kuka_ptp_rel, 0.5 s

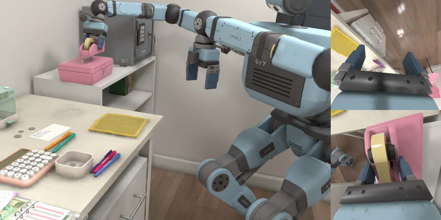R joints 121 69 -120 77 115 -75 137, 643 -608 226, 26 27 -93, 73 -68 0, 58. L joints 98 26 -84 107 100 -97 82, 508 58 229, 0 0 -100, 0 100 0, 94. Torso joints 126. Camera 1115 888 494, -47 -81 -34, -87 48 6

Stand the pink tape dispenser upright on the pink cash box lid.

R: PTP_REL {A1 -0.89, A2 2.92, A3 -0.55, A4 2.65, A5 -1.01, A6 1.43, A7 -1.82}
R: GRIP(47.8)
L: PTP_REL {A1 0.03, A2 -0.02, A3 0.01, A4 0.04, A5 0.01, A6 -0.01, A7 0.06}
